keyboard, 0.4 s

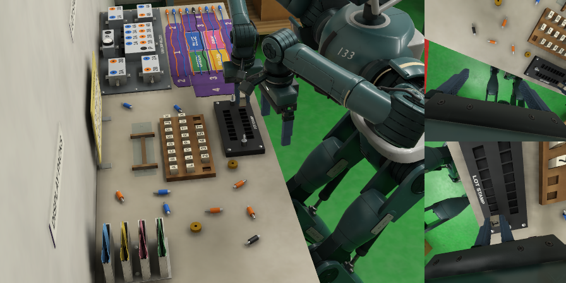R 72 1021 1484, 0 100 0, -99 0 -13, 19. L 131 844 1117, 0 100 0, -31 0 95, 110. Base. Camera 1083, -1 62 78, 100 2 0

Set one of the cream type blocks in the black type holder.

R> f10 x18
